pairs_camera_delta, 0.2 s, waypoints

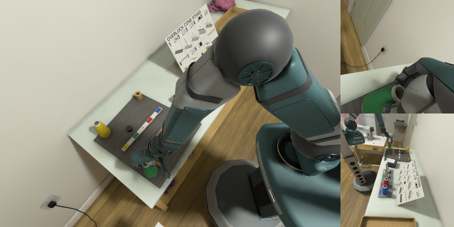R -95 205 723, 11 54 84, -99 -1 14, 36, tips 15 21 124, 21 72 125, 4 71 126. Base. Camera 1636, -11 -54 -83

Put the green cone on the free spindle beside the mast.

position x=+13 y=-39 z=-12 rotation rx=+0.4 ry=+1.9 rz=+2.9 grip=-15 thumb thumb_x=+0 thumb_y=+6 thumb_z=-1 index index_x=-1 index_y=-3 index_z=-1 middle middle_x=+0 middle_y=-2 middle_z=+0 | base forward=+0 left=+0 turn_left=+0.0
